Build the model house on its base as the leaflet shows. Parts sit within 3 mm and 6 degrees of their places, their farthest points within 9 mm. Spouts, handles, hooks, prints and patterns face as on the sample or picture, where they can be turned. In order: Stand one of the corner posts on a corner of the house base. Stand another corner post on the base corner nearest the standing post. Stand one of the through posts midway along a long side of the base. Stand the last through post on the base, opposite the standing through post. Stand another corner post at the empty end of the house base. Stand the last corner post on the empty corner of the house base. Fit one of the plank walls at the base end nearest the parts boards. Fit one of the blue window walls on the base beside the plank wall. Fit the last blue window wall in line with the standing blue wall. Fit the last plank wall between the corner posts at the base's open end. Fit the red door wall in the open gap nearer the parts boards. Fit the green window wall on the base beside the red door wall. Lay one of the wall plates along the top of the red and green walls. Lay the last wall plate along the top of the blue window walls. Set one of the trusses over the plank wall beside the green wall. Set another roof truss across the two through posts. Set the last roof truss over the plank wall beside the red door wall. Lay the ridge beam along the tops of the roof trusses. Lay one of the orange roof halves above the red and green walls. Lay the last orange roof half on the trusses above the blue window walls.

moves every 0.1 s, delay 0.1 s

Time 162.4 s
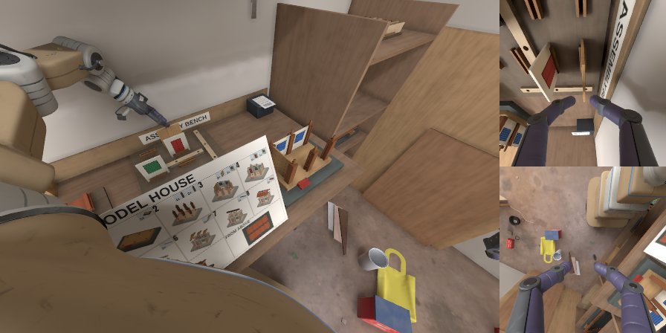C549 R600566261500600499410500543034t500475646i500525647e626494213 L416603395541587529442500581021t500519646i500481647e401532320 E525550

hold
L499510498
L498522498500501500500
L498525498
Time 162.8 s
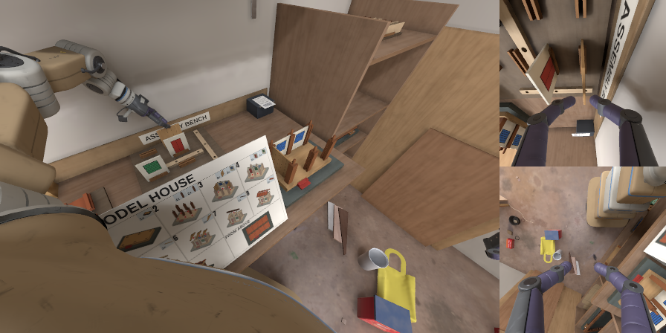C549 R600566261500600499410500543034t500475646i500525647e626494213 L416607395541587529442500581021t500519646i500481647e401533321 E525550

L500521499
L500511498
hold
hold
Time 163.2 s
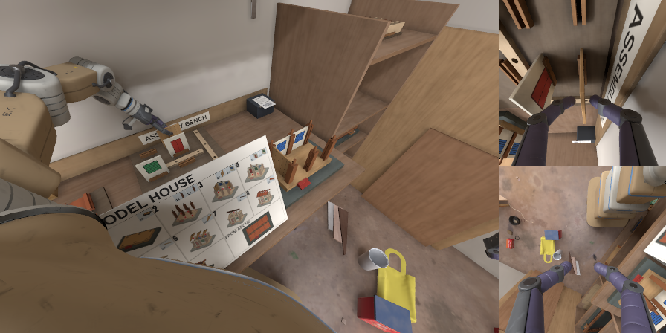C550 R600566261500600499410500543034t500475646i500525647e626494213 L415614395541587528443500582021t500519646i500481647e402538321 E525550

hold
Lt500495500i500506500
L501498499
Lt500495500i500506500
L501498498t500495500i500506500
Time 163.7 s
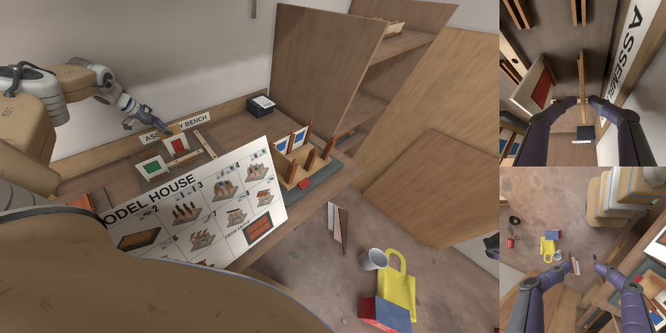C549 R600566261500600499410500543034t500475646i500525647e626494213 L415614396541587529443500582014t500515646i500485647e402538321 E525550

Lt500495500i500506500
Lt500495500i500506500
Lt500495500i500506500
Lt500495498i500509496
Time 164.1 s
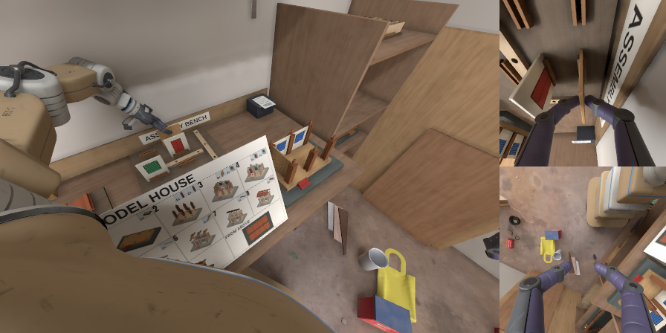C549 R600566261500600499410500543034t500475646i500525647e626494213 L415614396541587529443500582002t500510646i500491647e402538321 E525550

Lt500485491i500524486
Lt500476485i500536475
L501496498t500473483i500538472
L501488498
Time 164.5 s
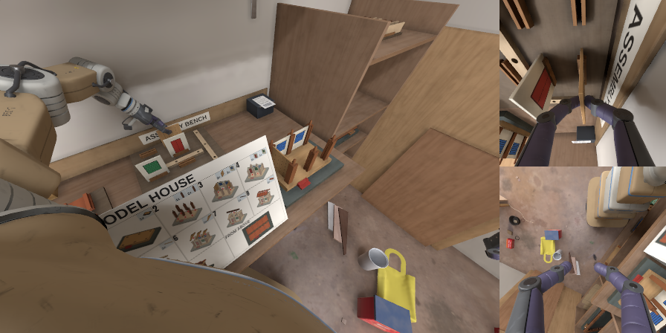C549 R600566261500600499410500543034t500475646i500525647e626494213 L415614396541587529443500582000t500508645i500493646e402538321 E525550

L501478498
L503468498
L506460498
L515454500e503474500
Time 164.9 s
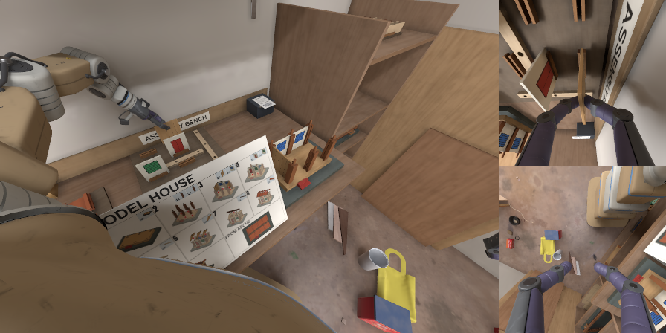C549 R600566261500600499410500543034t500475646i500525647e626494213 L416607396541587529442500582000t500508645i500493646e402534321 E525550

L526453501e507473501
L538459503e513479505
L548468505e517486508
L553481506e520493510
